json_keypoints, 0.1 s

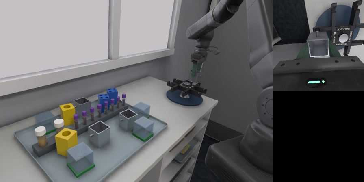R 608 -188 955, 0 0 -100, -41 91 0, 54. Base. Camera -130 561 1264, 81 -41 -42, -41 -91 8
{"arm": {"points": [608.4, -188.2, 1075.1, 623.5, -221.7, 955.1, 593.1, -154.7, 955.1]}, "base": [0.0, 0.0, 0.000]}

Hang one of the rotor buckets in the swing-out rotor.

{"arm": {"points": [608.1, -188.3, 1060.4, 622.2, -219.2, 940.4, 594.2, -157.6, 940.3]}, "base": [0.0, -0.1, 0.000]}
